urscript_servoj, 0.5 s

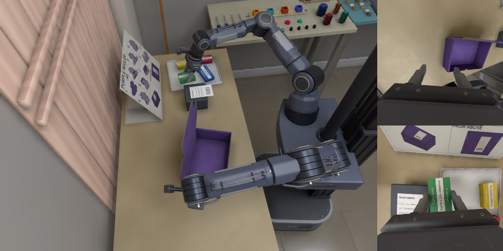R joints 43 54 69 73 -72 72 6, 626 -313 911, 33 7 -94, 28 -96 3, 53. L joints 17 36 4 51 -3 95 -21, 548 349 1001, -4 -34 -94, -12 -93 34, 70. Torso joints 439. Base. Camera 525 707 1928, 7 -57 -82, -100 -4 -5
servoj([0.7509, 0.9371, 1.2081, 1.2782, -1.2494, 1.2544, 0.0966]) # right
rq_move(131) # right
servoj([0.2960, 0.6367, 0.0719, 0.8914, -0.0595, 1.6543, -0.3658]) # left
rq_move(93) # left
set_torso([0.439])
set_base([0.000, 0.000, 0.0000])

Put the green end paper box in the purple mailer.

servoj([0.5706, 0.7720, 1.1824, 1.5020, -1.2359, 1.3466, 0.5775]) # right
rq_move(142) # right
servoj([0.2968, 0.6370, 0.0719, 0.8951, -0.0594, 1.6503, -0.3665]) # left
set_torso([0.440])
set_base([0.000, 0.000, 0.0004])
